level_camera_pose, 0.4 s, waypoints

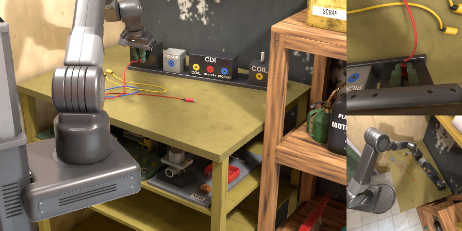R -127 754 2056, 10 93 34, -92 -5 40, 12. Base. Camera 811, 0 43 90, 100 1 0
R468688764510593534408495540012 B500500500

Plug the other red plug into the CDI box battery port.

R468688764510593535408495540028
